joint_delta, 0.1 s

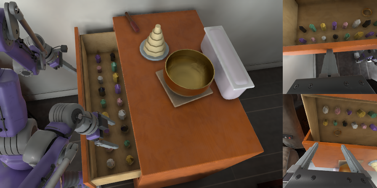R joints -63 2 124 -35 74 68, 238 154 308, 47 0 -88, 0 100 0, 80. L joints 84 25 156 39 86 95, 90 550 192, 49 0 -87, 1 -100 0, 0. Torso joints 233. Camera 250 -98 1041, 15 47 -87, 98 -19 6

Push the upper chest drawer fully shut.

R519435464504490484501 L430493477498456554501
